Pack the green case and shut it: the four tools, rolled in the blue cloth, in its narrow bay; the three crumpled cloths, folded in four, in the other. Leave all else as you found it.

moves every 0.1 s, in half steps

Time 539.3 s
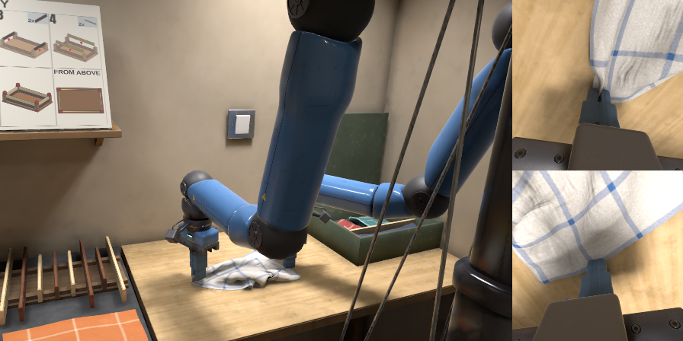C516 R531641509501600500470500596000e596573465 L474638483503600501573499432003e515576415

R504486501500500500510
R503472503500498500509
R496464509500492500500
R488464514500484500516
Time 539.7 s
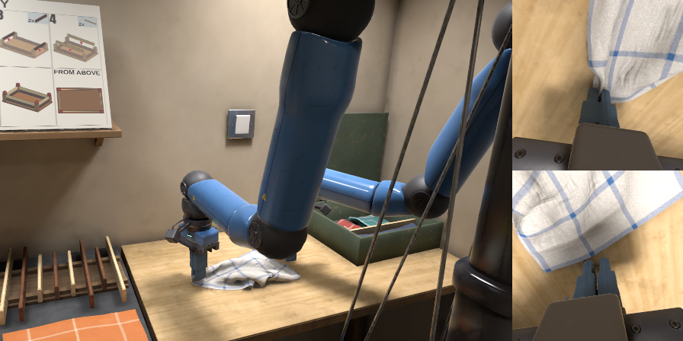C516 R531635510501600500466500594008e596573465 L474638483503600501573499432003e515576415

R473468524500474500500
R461474532499468502516
R453480537499468502500
R451488536497468501507
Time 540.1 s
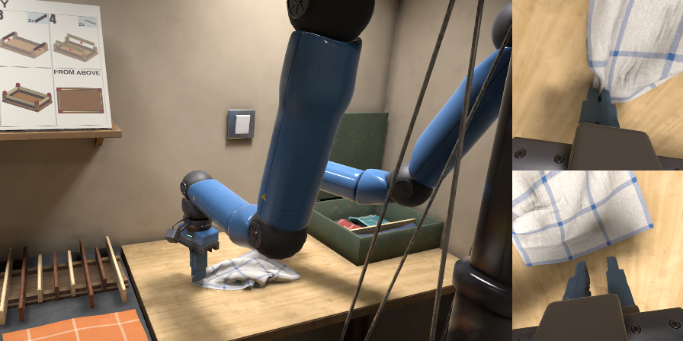C516 R522630518500600500445500583028e588568471 L474638484503600501573499432003e515576415

R453496531497468501500
R455506525500470500503
R456516519500470500500
R455522516500472500500
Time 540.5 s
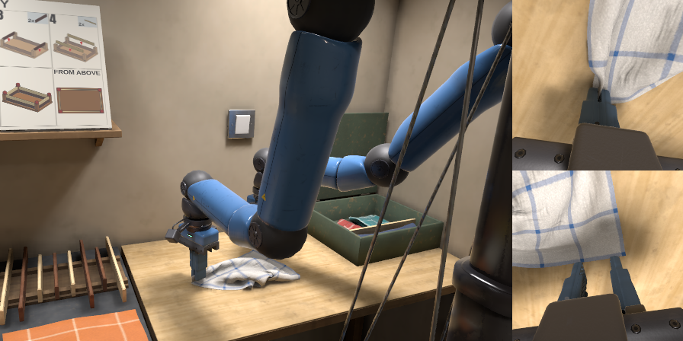C516 R512632523501600498427502568031e577560478 L474638484503600501573499432003e515576415

R461524512502478501500
R471520508502482501500
R486512503
hold
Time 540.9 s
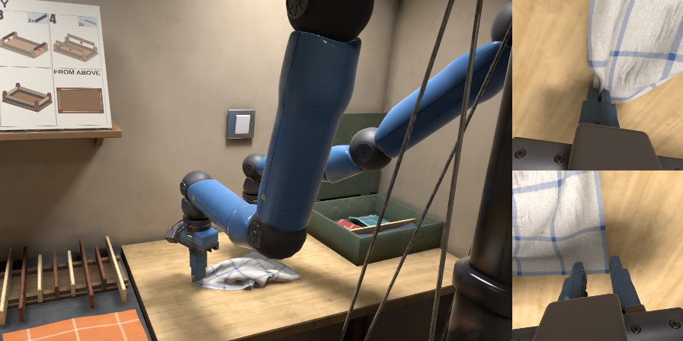C516 R506636525501600499420501560031e569552483 L474639484503600501573499432003e515576415

hold
hold
R500500500
R498502499
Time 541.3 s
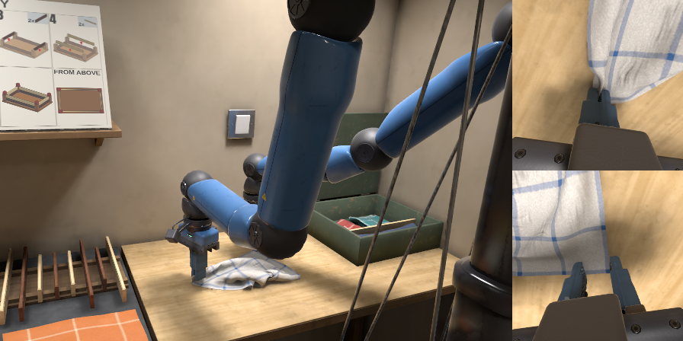C516 R506636525501600499420501560031e569553483 L474638484503600501573499432003e515576415

R496512500500506500500
R496524500500510500500
R496524500
R498518499500502500500
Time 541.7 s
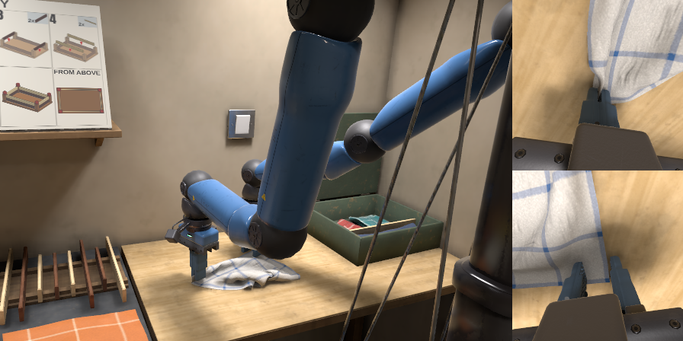C516 R505641525501600499423501564031e566549485 L474638484503600501573499432003e515576415

R500508500
R500502500500500500495
R503502497
R506502496498500499489
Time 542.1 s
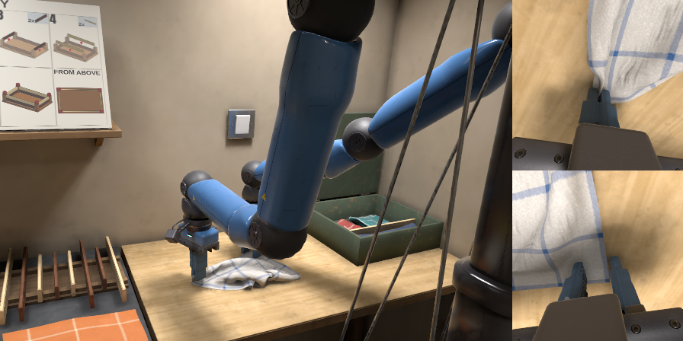C516 R506641524501600499423501564030e565547485 L474638483503600501573499432003e515576415

R507502494
R506502496498500499490
R506502496
R506504496498500499495
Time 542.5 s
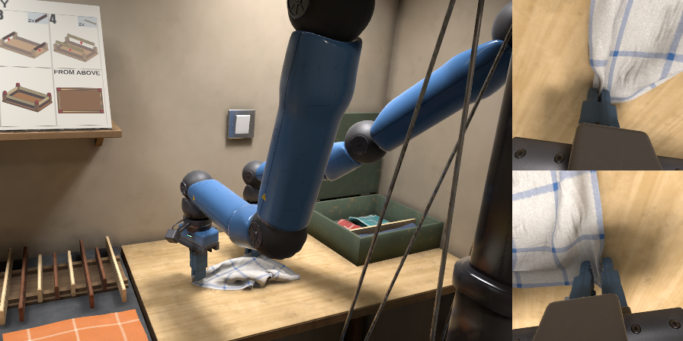C516 R507641523502600498423503564009e566549484 L474638483503600501573499432003e515576415

R507502494499500497500
R506502496
R505502498500500500495
hold
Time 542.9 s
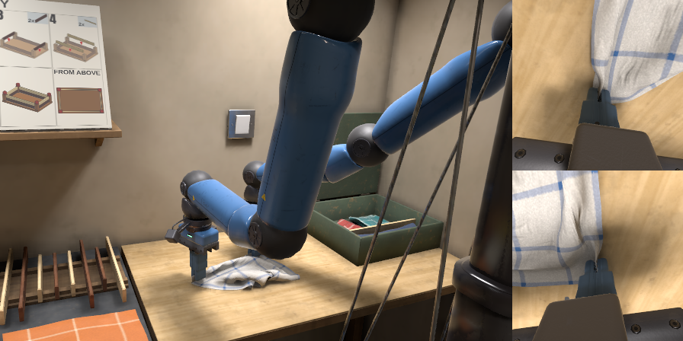C516 R508641523502600498423503564002e567550484 L474638483503600501573499432003e515576415

hold
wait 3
R502490501501502503500 L499490502504500501500
R506474502501504507500 L500478506507500503500
R507458505504504512500 L501468509509502506500
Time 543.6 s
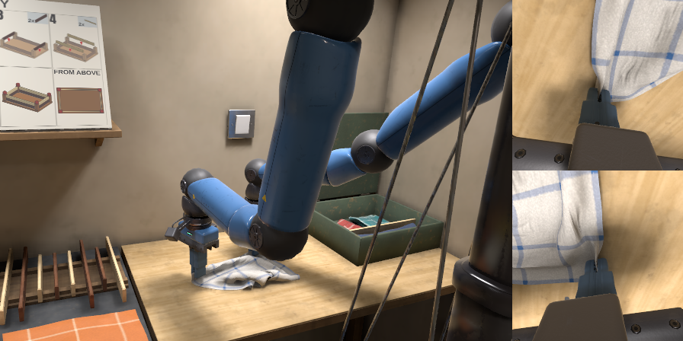C516 R508639523500600498424501565002e571555481 L473636484502600504573502432003e516576414

R511448504507506516500 L503460510510502506500
R513444505507508516500 L504456512512502507500
R513444505507508516500 L502454516513504505500
R517446507507510514500 L503454519513508505500
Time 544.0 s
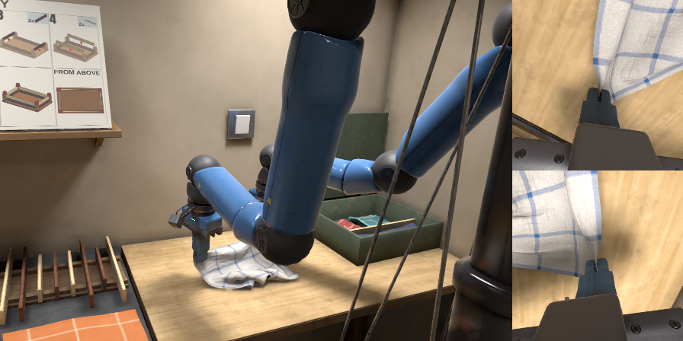C516 R511627524488599504428489569002e583564475 L474626487497599513571511431003e517576412

R520448508506512513500 L504452521513510505500
R522448509506512513500 L507450525513512505500
R525448508506512511500 L509448525514512503500
R525450508506512511500 L512448524514512503500
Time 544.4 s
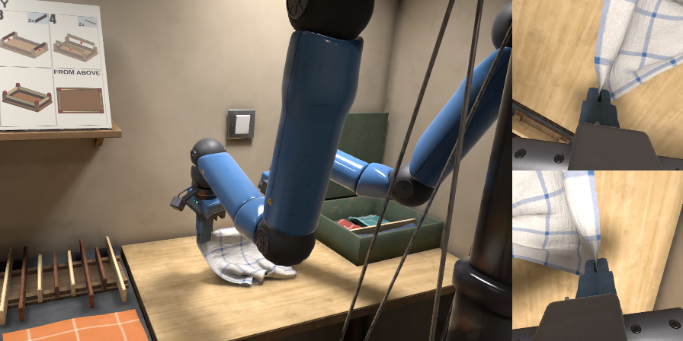C516 R516615526479597510437478574002e591569471 L475615492495597524564521427003e518577411

R526450506507512514500 L513448522513512505500
R524448505507514514500 L512446520515510506500
R522448504506512511500 L510446517516510504500
R520448504507510509500 L511448515514510503500
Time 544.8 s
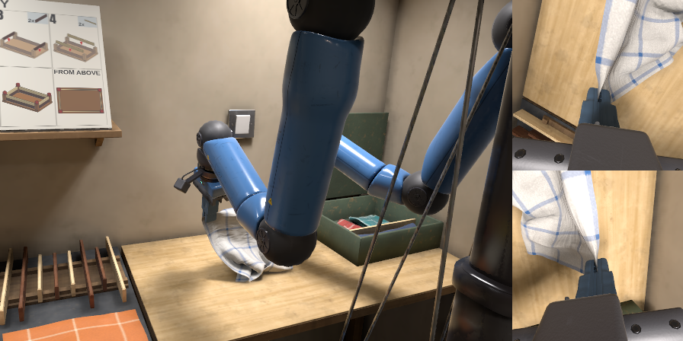C516 R521603527471594518446469578002e597572468 L478603497494594535557532424003e518577411

R520448504510510508500 L512446513511508504500
R521448502510508508500 L512446513511508504500
R520446499510508508500 L511446511514508503500
R518446499510508508500 L510446508514506503500
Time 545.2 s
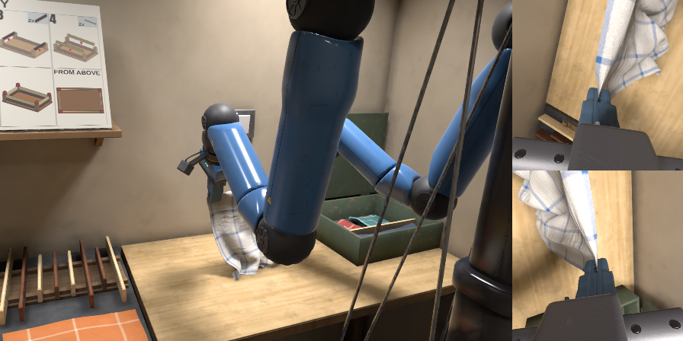C516 R526591528466590527454459579002e600573465 L481591500493590544551541424003e518577412

R516444498510508508500 L510446508512506503500
R517444496510510508500 L511444511511508504500
R517446496510508508500 L509446510513508505500
R514456497509506506500 L508454507512506503500
